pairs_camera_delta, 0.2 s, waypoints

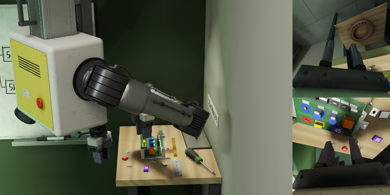R -9 145 1899, 2 94 35, 49 30 -82, 36. L -179 244 1889, 8 95 31, 54 -30 78, 32. Base. Camera 884, -2 -94 -34

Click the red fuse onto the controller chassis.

R: position x=-16 y=+11 z=-11 rotation rx=-0.1 ry=+16.9 rz=+6.2 | L: position x=-11 y=+16 z=+5 rotation rx=+0.0 ry=+0.0 rz=-0.1 | base forward=+0 left=+0 turn_left=+0.0
